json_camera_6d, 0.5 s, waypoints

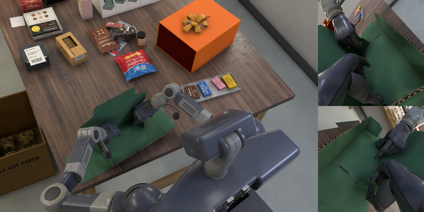R -92 73 1725, -32 38 87, -78 41 -47, 0, tips 16 37 104, 19 51 106, 7 45 61, -10 43 56, -22 42 51. L -218 155 1652, -20 42 89, -76 51 -41, 55, tips 16 0 125, 15 -97 125, 6 -44 74, -10 -40 66, -22 -39 60. Base. Camera 1496, 10 -56 -82
{"right": {"position": [-0.092, 0.073, 1.725], "rotation": [0.538, 0.827, -0.165, -0.780, 0.413, -0.470], "gripper": 0.000, "thumb": [0.016, 0.037, 0.104], "index": [0.019, 0.051, 0.106], "middle": [0.007, 0.045, 0.061], "ring": [-0.010, 0.043, 0.056], "little": [-0.022, 0.042, 0.051]}, "left": {"position": [-0.218, 0.155, 1.652], "rotation": [0.618, 0.755, -0.218, -0.761, 0.506, -0.405], "gripper": 0.055, "thumb": [0.016, 0.000, 0.125], "index": [0.015, -0.097, 0.125], "middle": [0.006, -0.044, 0.074], "ring": [-0.010, -0.040, 0.066], "little": [-0.022, -0.039, 0.060]}, "base": [0.000, 0.000, 0.000]}

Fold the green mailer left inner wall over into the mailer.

{"right": {"position": [-0.094, 0.078, 1.737], "rotation": [0.542, 0.822, -0.174, -0.781, 0.416, -0.466], "gripper": 0.000, "thumb": [0.021, 0.059, 0.091], "index": [0.024, 0.030, 0.090], "middle": [0.007, 0.045, 0.063], "ring": [-0.010, 0.043, 0.056], "little": [-0.022, 0.042, 0.051]}, "left": {"position": [-0.254, 0.150, 1.554], "rotation": [0.660, 0.691, -0.296, -0.752, 0.606, -0.261], "gripper": 0.028, "thumb": [0.016, -0.019, 0.111], "index": [0.016, -0.075, 0.111], "middle": [0.006, -0.044, 0.074], "ring": [-0.010, -0.040, 0.066], "little": [-0.021, -0.039, 0.060]}, "base": [0.000, 0.000, 0.000]}
